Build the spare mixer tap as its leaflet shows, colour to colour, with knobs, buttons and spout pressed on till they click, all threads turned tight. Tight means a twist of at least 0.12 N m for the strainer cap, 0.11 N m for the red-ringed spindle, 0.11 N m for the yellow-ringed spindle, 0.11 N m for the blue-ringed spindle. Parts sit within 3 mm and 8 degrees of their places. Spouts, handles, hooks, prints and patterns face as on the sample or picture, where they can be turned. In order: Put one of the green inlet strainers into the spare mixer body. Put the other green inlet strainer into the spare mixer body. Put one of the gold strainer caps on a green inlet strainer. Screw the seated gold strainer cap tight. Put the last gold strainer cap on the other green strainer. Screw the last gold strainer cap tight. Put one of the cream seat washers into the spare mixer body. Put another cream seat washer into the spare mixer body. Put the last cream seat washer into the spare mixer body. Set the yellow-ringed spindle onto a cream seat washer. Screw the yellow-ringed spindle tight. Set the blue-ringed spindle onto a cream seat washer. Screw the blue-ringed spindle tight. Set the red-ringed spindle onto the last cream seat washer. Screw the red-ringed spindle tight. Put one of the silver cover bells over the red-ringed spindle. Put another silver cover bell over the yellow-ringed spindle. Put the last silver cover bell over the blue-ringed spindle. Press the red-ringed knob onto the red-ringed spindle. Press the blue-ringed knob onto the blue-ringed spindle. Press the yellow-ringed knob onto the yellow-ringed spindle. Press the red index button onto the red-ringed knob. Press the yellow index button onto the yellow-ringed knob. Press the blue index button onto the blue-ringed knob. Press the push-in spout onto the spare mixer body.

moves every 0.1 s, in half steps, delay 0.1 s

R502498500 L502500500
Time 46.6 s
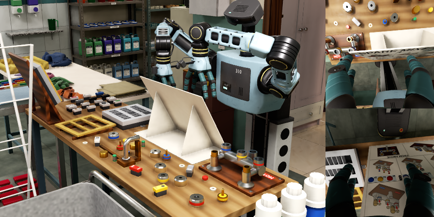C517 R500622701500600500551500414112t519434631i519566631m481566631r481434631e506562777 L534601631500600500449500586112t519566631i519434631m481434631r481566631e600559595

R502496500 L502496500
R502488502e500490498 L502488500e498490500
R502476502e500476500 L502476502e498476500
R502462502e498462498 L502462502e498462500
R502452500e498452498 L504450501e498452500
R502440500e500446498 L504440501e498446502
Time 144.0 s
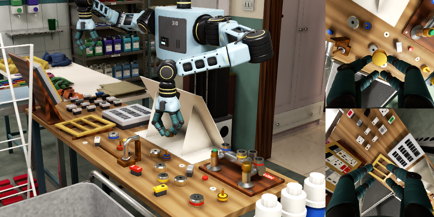C517 R409578748501600500599499484027t519478631i519522631m481522631r481478631e445555808 L506628592499600500591501458028t518521631i519477631m481491627r481509627e577552591

L628508463500468498500t500494498i500511497m500497501r500503501
L627510471500468498500t500493498i500512496m500499500r500501500
L621514484500468500500t500492498i500514496m500501500r500499500
L613520499500470498500t500490498i500516495m500503499r500496499e574486569
L592524512500474498500t500490497i500517494m500504498
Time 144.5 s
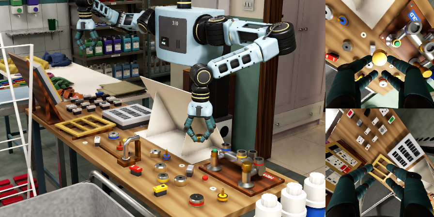C517 R409578748501600500599499484027t519478631i519522631m481522631r481478631e445555808 L533630586499600500598501481028t518522631i519477631m481489628r481511628e600548605

L571528519500480498500i500517495m500503499
L546526516500488500500t500491498i500514496m500500501r500501500
L526520511500494500500t500493498i500512496m500497501r500503501
L511512507t500494499i500511497m500496502r500504502
Lt500495499i500510498m500495502r500505502
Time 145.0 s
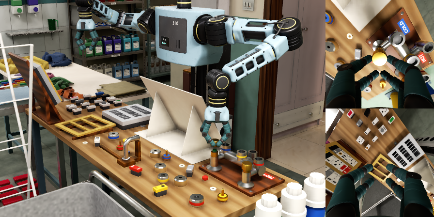C517 R410578748501600500599499484027t519478631i519522631m481522631r481478631e445555807 L545636588499600499600501493028t518522631i519477631m481491628r481510628e608546615

Li500509497
Li500508498m500496501r500503501
Lt500495499r500503501
Lr500502500
Li500509498m500500499r500500499
Lt500493498i500511497m500502499r500498499
Lt500492498i500512497m500503499r500497499
Lt500491497i500513496m500504499r500496499
Li500514496m500504499r500496499
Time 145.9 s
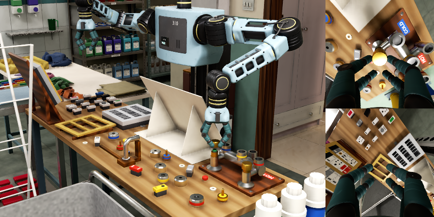C517 R409578748501600500599499484027t519478631i519522631m481522631r481478631e445555807 L545636589500600500600500493029t518522632i519477631m481486629r481514629e608546615

Li500513496m500502499r500498499
Lt500493498
L500500502i500512496m500499500r500501500
Li500511497
Li500512496
Lt500492498i500513496m500501500r500499500
Li500515496m500502500
Lt500491497r500498499
Li500514496r500499500
L499494496t500492498i500513496m500499500r500501500
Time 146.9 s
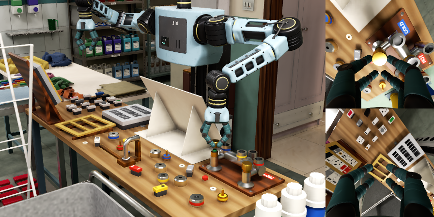C517 R409578748501600500599499484027t519478631i519522631m481522631r481478631e445555807 L545636589500600500600500493028t518522631i519477631m481490628r481510628e608546615

L496488488t500493499i500512497r500502501
L490476473t500494499m500498501
L486464455i500511497m500498501r500502501
L482454442i500510497m500497501r500502501
L482448436t500494498i500509497m500497501r500503501
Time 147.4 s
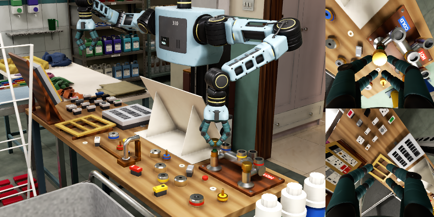C517 R409578748500600500599500484027t519478631i519522631m481522631r481478631e445555807 L544633585500600500600500493028t518522632i519477631m481489628r481512628e607547614

L482452442t500495499i500508498m500496501r500503501
L488462453r500503501
L492476471500500500500i500510497m500499500r500501500
L496486486t500493498i500511497m500502499r500498499
hold
